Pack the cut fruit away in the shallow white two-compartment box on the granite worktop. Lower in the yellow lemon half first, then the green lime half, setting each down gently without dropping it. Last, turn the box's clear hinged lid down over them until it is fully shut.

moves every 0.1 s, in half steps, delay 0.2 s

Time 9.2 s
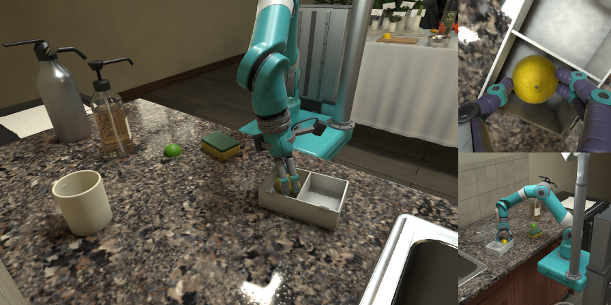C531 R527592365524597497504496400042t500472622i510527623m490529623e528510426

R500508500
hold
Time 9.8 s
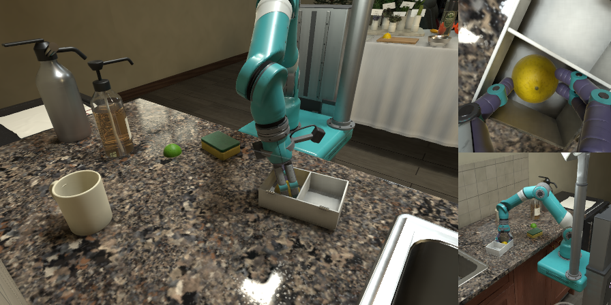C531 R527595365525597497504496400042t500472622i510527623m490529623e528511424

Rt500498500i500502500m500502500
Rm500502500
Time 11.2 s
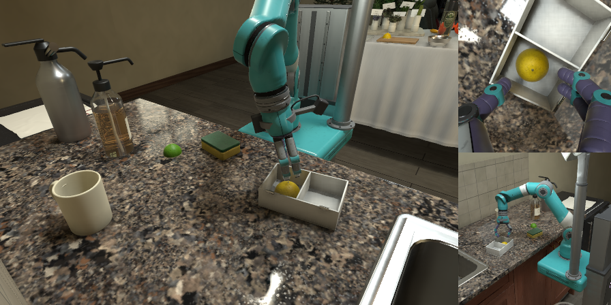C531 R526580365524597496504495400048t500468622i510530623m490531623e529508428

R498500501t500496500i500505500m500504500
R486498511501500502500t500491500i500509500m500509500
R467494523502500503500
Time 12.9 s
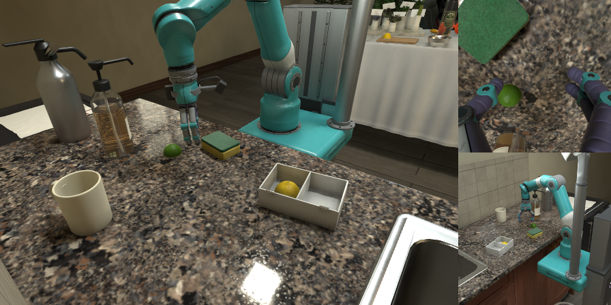C531 R475579402506600498501498400066t500460622i510540623m490540623e516502446

R449520535501500506500
R469518522
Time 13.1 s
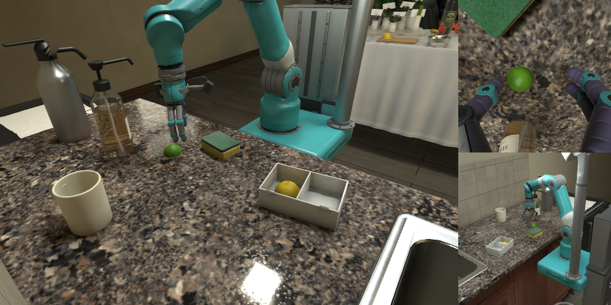C531 R467580408503600499500499400066t500460622i510540623m490540623e514503447

R485510510
hold
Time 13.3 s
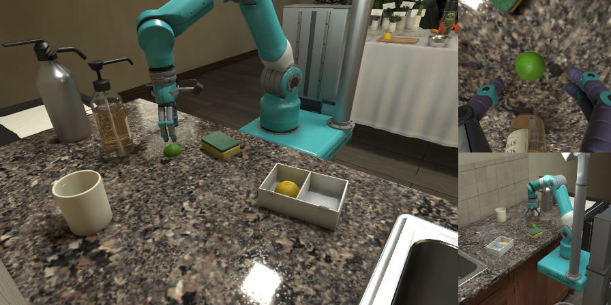C531 R461582412501600499500499400066t500460622i510540623m490540623e511504448

R500500500
hold
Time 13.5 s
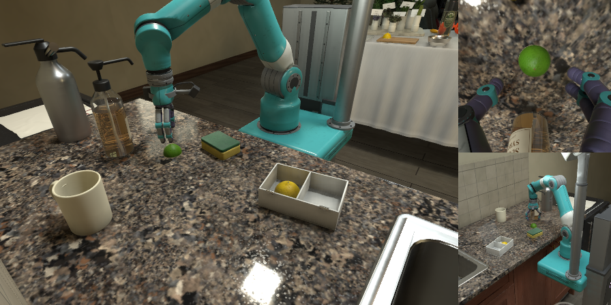C531 R459584413501600500500500400066t500460622i510540623m490540623e510505448

R500504500t500505500i500495500m500496500
R500522500t500506500m500495500
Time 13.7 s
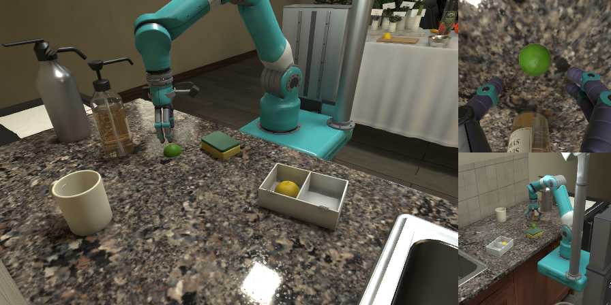C531 R459584413501600500500500400066t500460622i510540623m490540623e510505448

R500540500t500505500i500495500m500495500
R500550500t500505500i500495500m500495500
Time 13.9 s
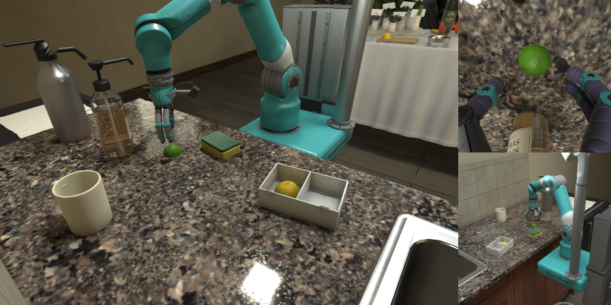C531 R459584413500600500500500400065t500460622i510539623m490539623e510505448

R500548500i500495500m500495500
R500536500t500503500i500497500m500498500
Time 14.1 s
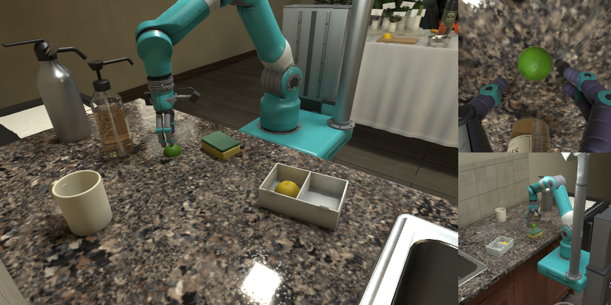C531 R459588413501600500500500400057t500464622i510536623m490536623e508505447

R500522500i500498500m500498500
R500510500t500503500i500498500m500497500
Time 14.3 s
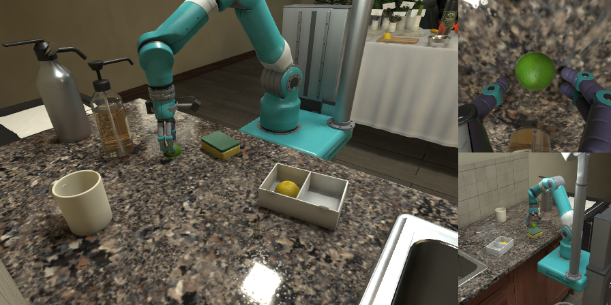C531 R459594413501600500500500400052t500467622i510533623m490533623e507507446

R500504500t500500501i500500501m500499500
Ri500499500m500499500
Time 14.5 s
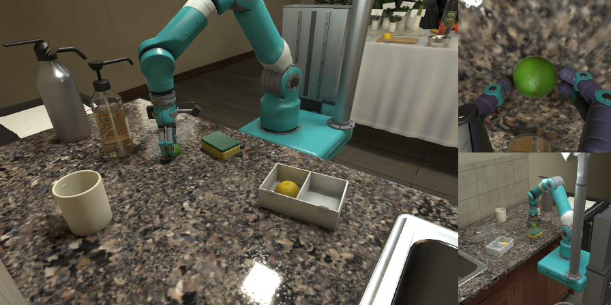C531 R459596413501600500500500400050t500468622i510532623m490532623e506507445

Rt500499500
Rt500505500i500496500m500496500
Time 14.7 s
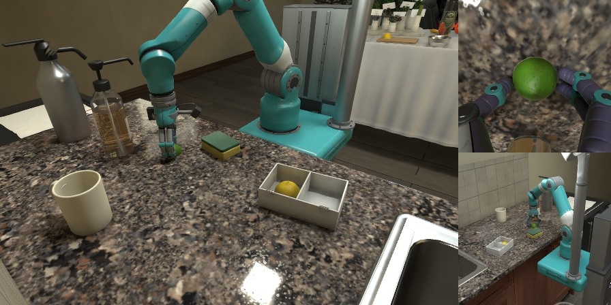C531 R459597413500600500500500400048t500469622i510531623m490531623e506507445

Ri500495500m500495500
Rt500505500i500495500m500495500
Rt500501500i500495500m500499500
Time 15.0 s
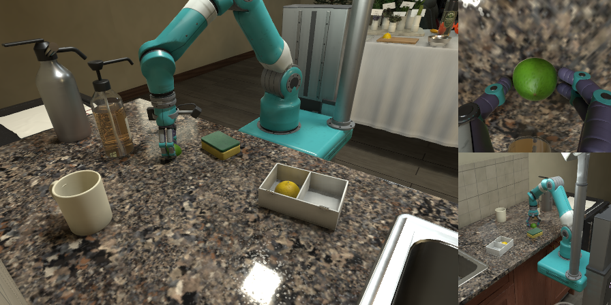C531 R459597413500600500500500400047t500469622i510530623m490530623e506507445

Rt500504499i500498500m500498500
Rt500508498i500496499m500495499
Rt500511497i500494498m500493498
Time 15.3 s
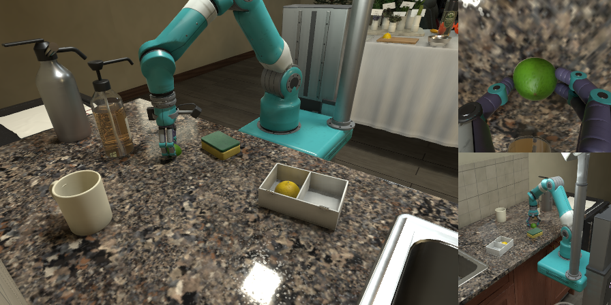C531 R459597413500600500500500400042t500471623i510527623m490528623e506507445

Rm500493498
Rt500510498i500492499m500492499
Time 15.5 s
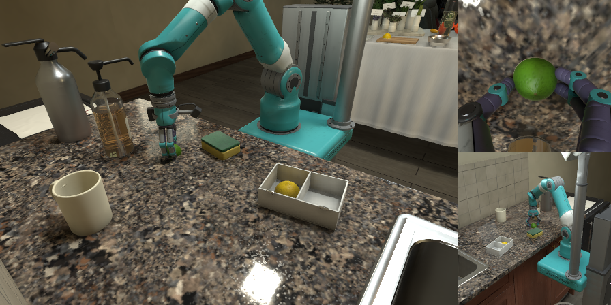C531 R459597413500600500500500400041t500473622i510527623m490527623e506507445

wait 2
R500478500
R505456497
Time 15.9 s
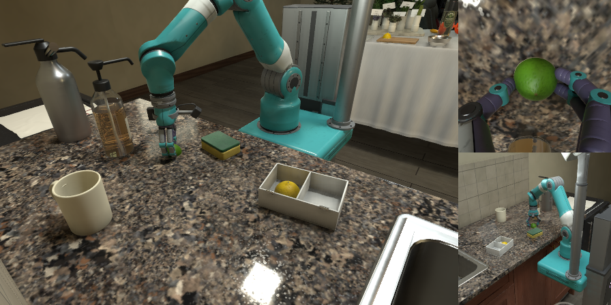C531 R459597413500600500500500400039t500474622i510527623m490527623e506507445

R524450485
R545452470
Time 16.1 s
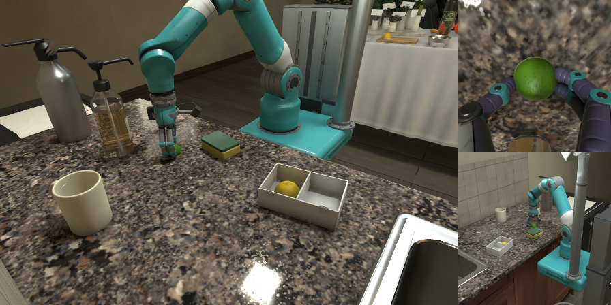C531 R459595413500600500500500400039t500473622i510527623m490527623e506507446

R566466454
R580480443500498500500
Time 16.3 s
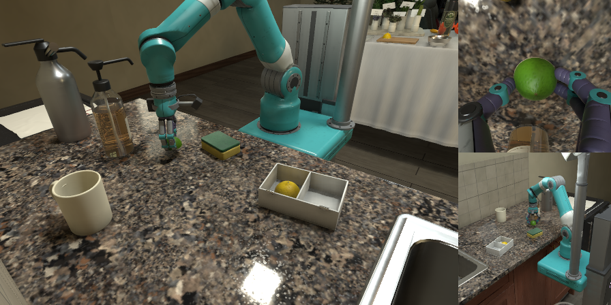C531 R461589412500600500500500400039t500473622i510526623m490527623e509505447

R585488440
R588488440
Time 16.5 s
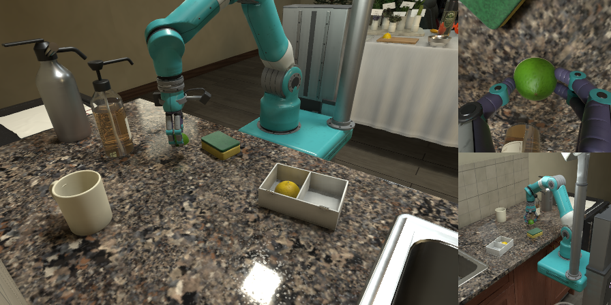C531 R468585407500600500500500400039t500473622i510526623m490527623e514503446

R588488440499498498500
R587488439
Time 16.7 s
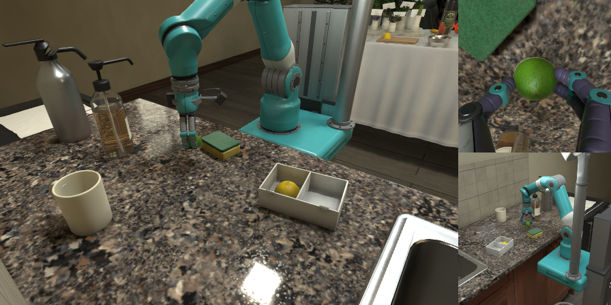C531 R477584401499600500501500400039t500473622i510526623m490527623e518502445

R587488439
R587488439499498498500
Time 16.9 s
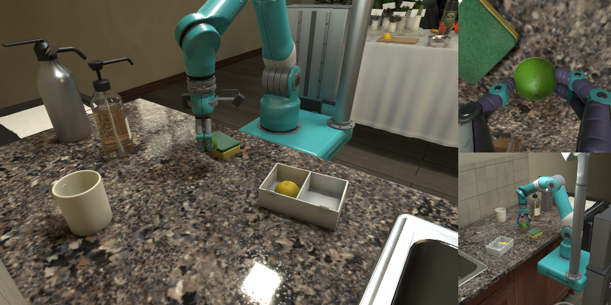C531 R487583394499600500502500400039t500473622i510526623m490527623e522501444

R587488439
R587488439
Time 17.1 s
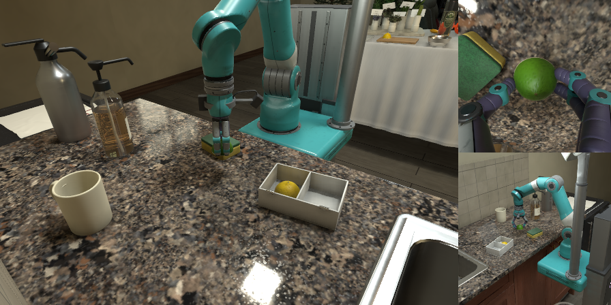C531 R496581388499600500502500400039t500473622i510526623m490527623e525502442

R587490439499498498500
R587490439
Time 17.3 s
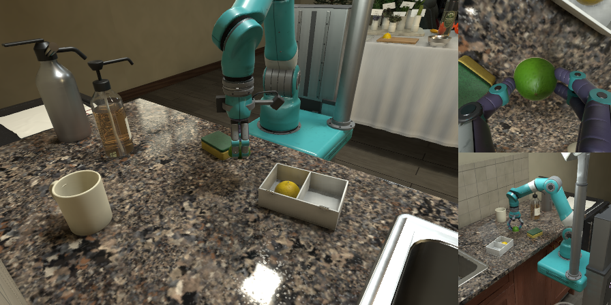C531 R505580381499600500503500400039t500473622i510526623m490527623e528502439

R587494439
R585500440
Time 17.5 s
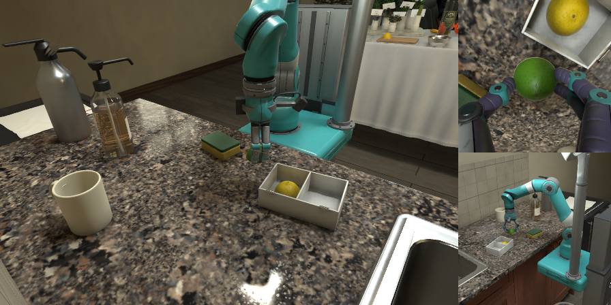C531 R515579375499600500503500400039t500473622i510526623m490527623e531503436

R582508442499498498500
R573516447
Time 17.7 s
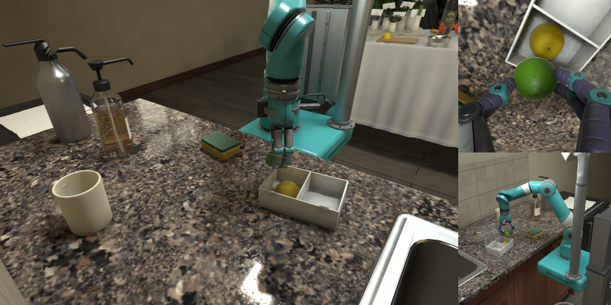C531 R524578368499600500504500400039t500473622i510526623m490527623e534505431

R554516459
R535512473
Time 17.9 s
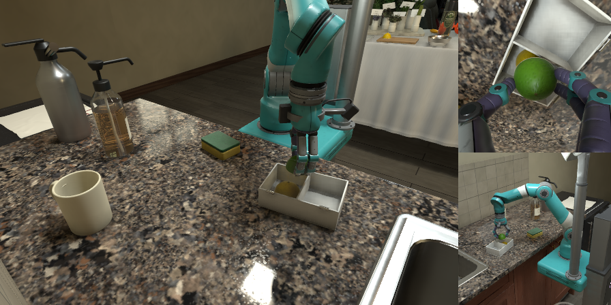C531 R533578362500600500504500400039t500473622i510526623m490527623e537508426

R518506487
hold
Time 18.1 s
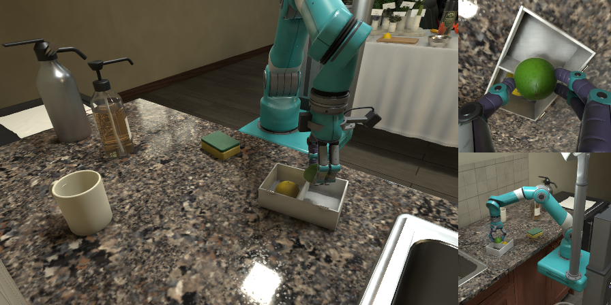C531 R540580358500600501505501400039t500473622i510526623m490527623e540511422

hold
hold
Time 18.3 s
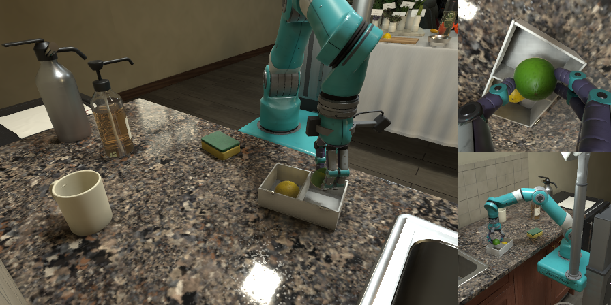C531 R542581356500600500505500400039t500473622i510526623m490527623e541512421

R498518501
R497536502
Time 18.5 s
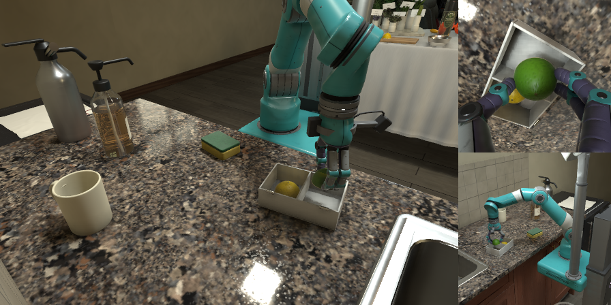C531 R542581356500600500505500400039t500473622i510526623m490527623e541512421

R497546502
R498548504
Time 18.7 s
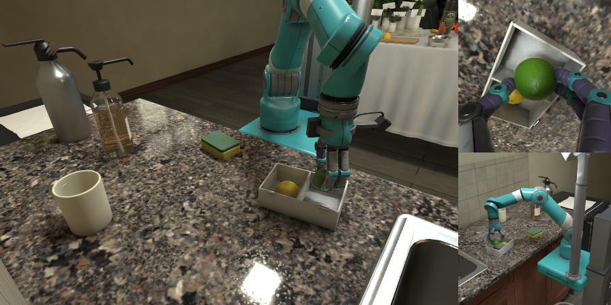C531 R542582356500600500505500400039t500473622i510526623m490527623e540513420

R498540504
R498530501
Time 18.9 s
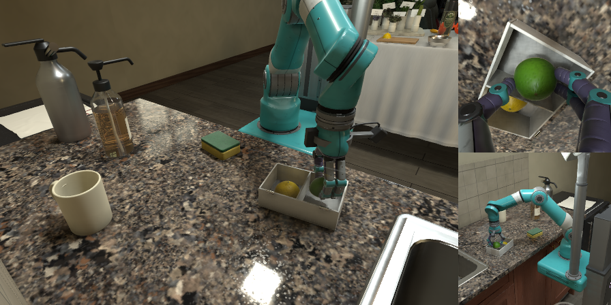C531 R542588356500600500505500400039t500473622i510526623m490527623e540513420

R498522501
R498516501
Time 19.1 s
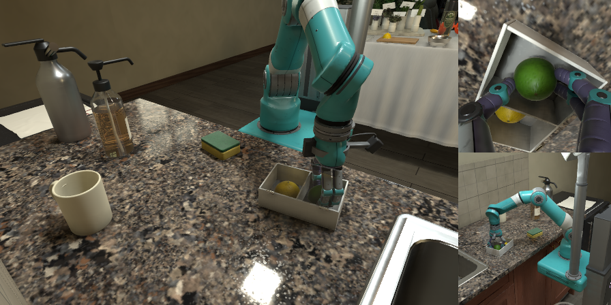C531 R542592357500600500505500400039t500473622i510526623m490527623e540514419

R498508501
hold
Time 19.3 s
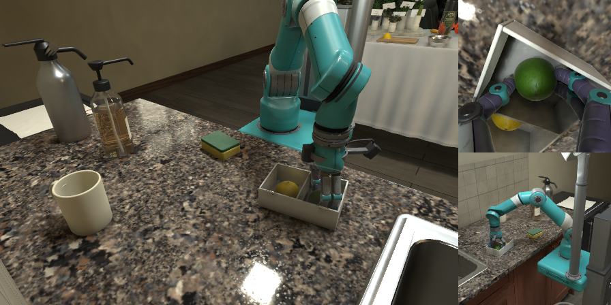C531 R541595357500600500505500400039t500473622i510526623m490527623e540515418

R500500500
hold
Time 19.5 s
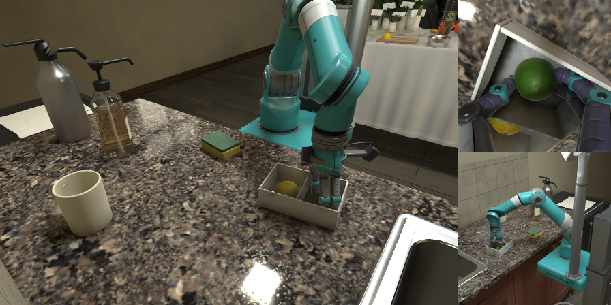C531 R541596357500600500505500400039t500473622i510526623m490527623e540515418

Rt500507499i500494499m500494499
Rt500502500i500498500m500498500
Rt500499500i500501500m500501500
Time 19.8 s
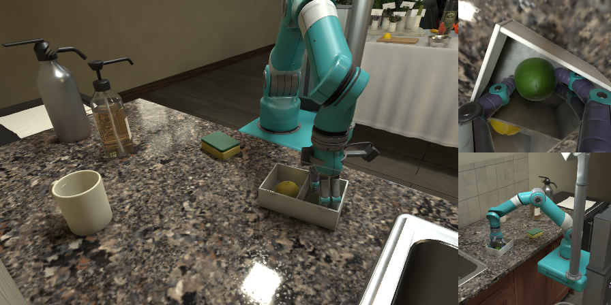C531 R541596357500600500505500400039t500473622i510526623m490527623e540515418

Rt500498500i500502500m500502500
Ri500502500m500502500
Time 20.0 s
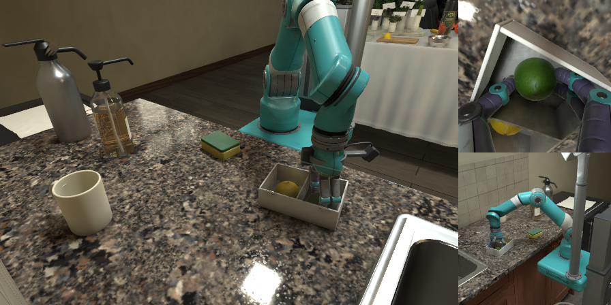C531 R541596357500600500505500400040t500473622i510527623m490527623e540515418

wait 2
R500498500
R500492500
R502468499
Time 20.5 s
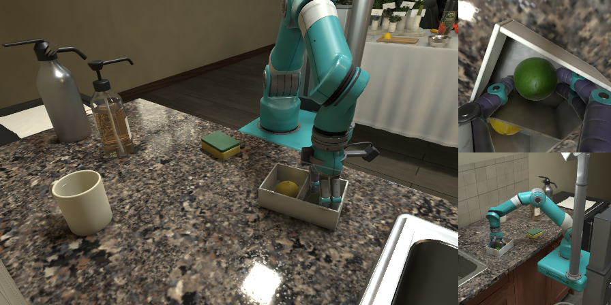C531 R541596357500600500505500400043t500471622i510529623m490529623e540515418

R503444498
R505434497
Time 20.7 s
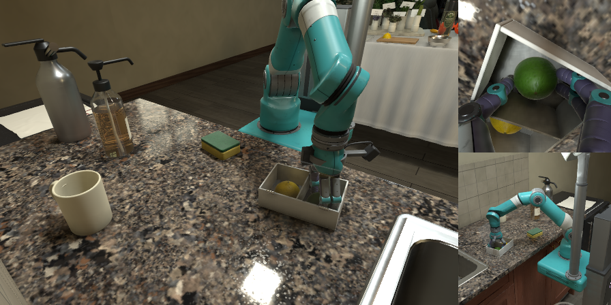C531 R541595357500600500505500400044t500471622i510529623m490529623e540515418

R504440495
R501464497
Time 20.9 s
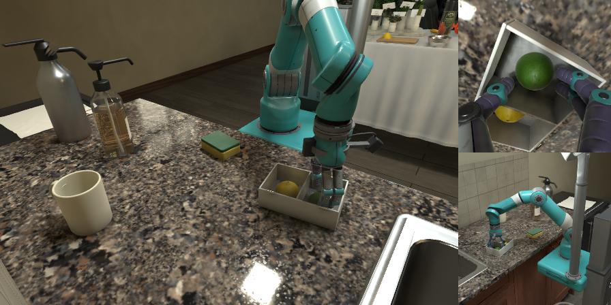C531 R542589356500600500505500400044t500471622i510529623m490529623e540513420

hold
hold
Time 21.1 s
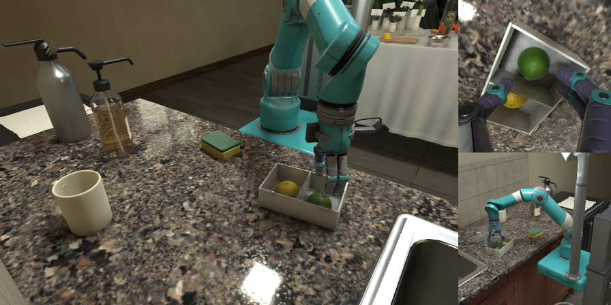C531 R542583356500600500505500400044t500471622i510529623m490529623e540513421

hold
R496480498498506501500t500498500i500501500
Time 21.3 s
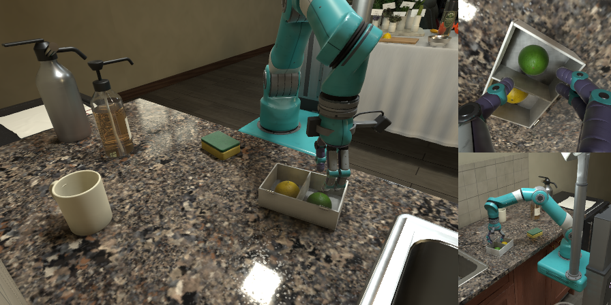C531 R542581356500600500505500400044t500471622i510529623m490529623e540512421

R490458495497512502500
R483434492496520500500t500499500
R478418488494526501500
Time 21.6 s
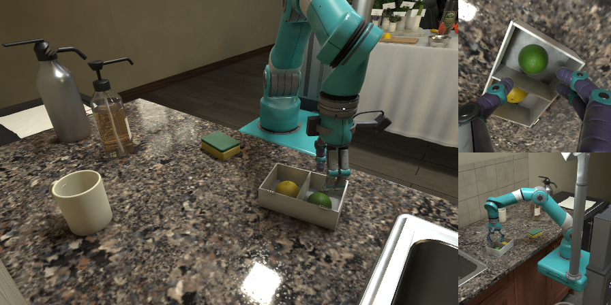C531 R542579356500600499503499400044t500471622i510529623m490529623e540512421

R473412486492530503500
R469416484492534503500
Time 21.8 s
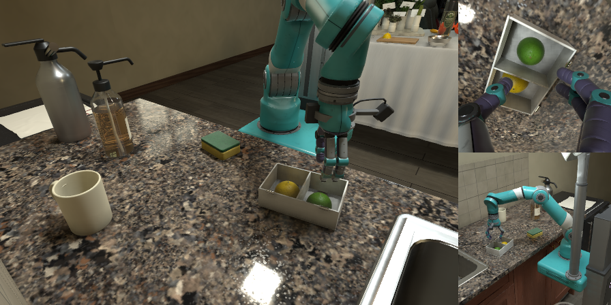C531 R540573355499600498496498400046t500469622i510529623m490529623e540512422

R458432479492534503500
R450456473492532503500
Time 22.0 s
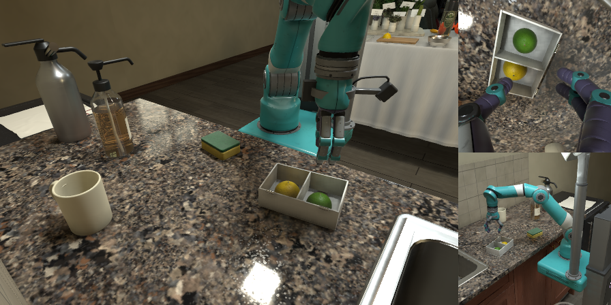C531 R537563353498600495485495401046t500469622i510530623m490529623e539512422

R439492467494530501500
R435520465494528501500
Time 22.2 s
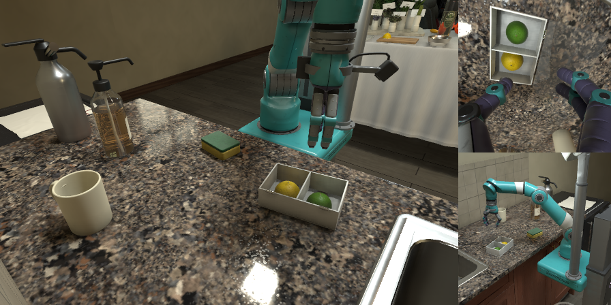C531 R533555351497600492473491404046t500469622i510530623m490529623e537513420

R447526472494520501500
R465520482497514502500
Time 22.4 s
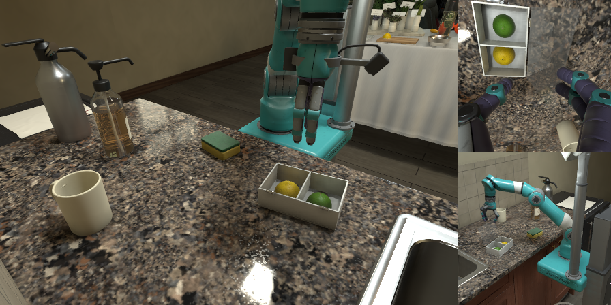C531 R527553348495599490462489408046t500469622i510530623m490529623e535517416

R483510492
R494504494498502501500
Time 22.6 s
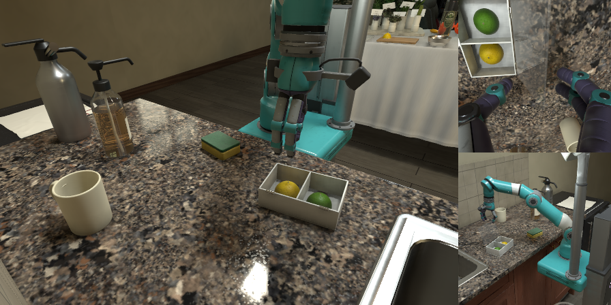C531 R521556344494599489454487412046t500469622i510530623m490529623e532520413

hold
hold
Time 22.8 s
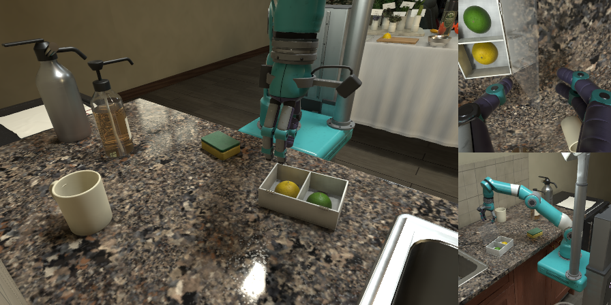C531 R519558343493599488452487413046t500469622i510530623m490529623e531522412

R502518503
R505534508
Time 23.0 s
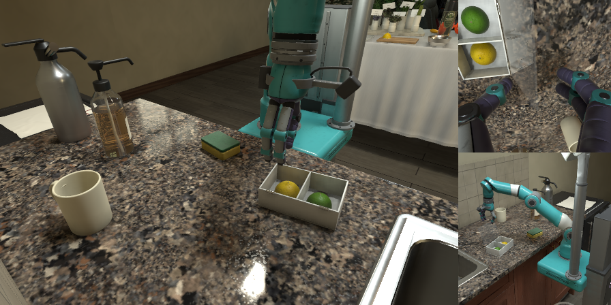C531 R519558343493599488452486414046t500469622i510530623m490529623e531522412

R511530521498500501500
R518516533495500503500
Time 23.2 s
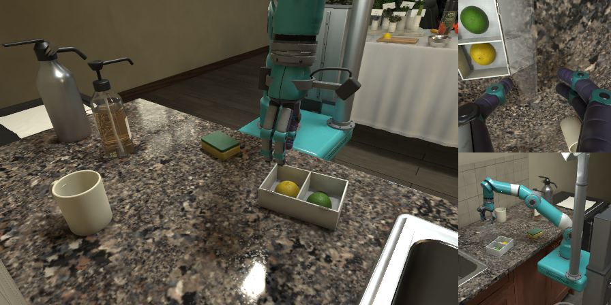C531 R519559343493599488452486414046t500469622i510530623m490529623e531520413

R528500549492500505500
R532494558487500506500
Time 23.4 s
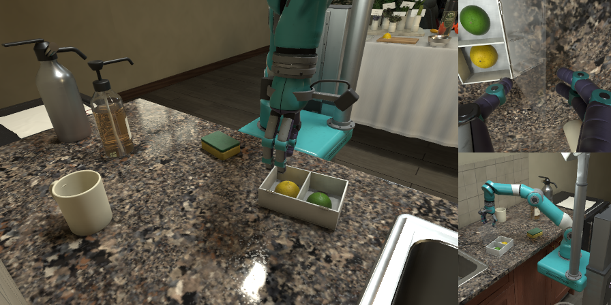C531 R520563345493599487452486414046t500469622i510530623m490529623e532516417

R534506561484500508500
R533522560481500512500
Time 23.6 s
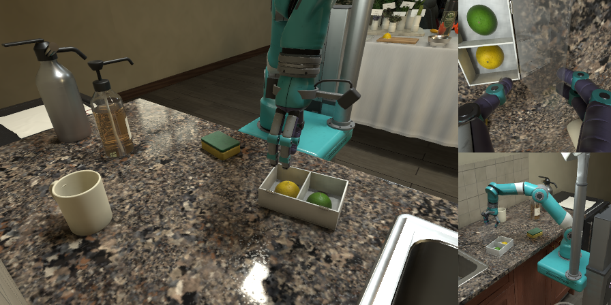C531 R522563350491598484452482414046t500469622i510530623m490529624e535510424

R532536555481498512500
R527544551481498512500
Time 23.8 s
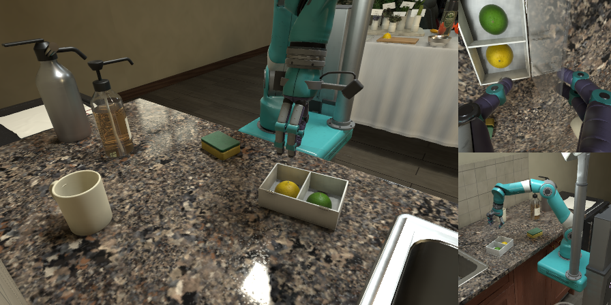C531 R526564356488597478453475416046t500469622i510530623m490529624e537504434

R522550543483500511500
R520554535484502508500
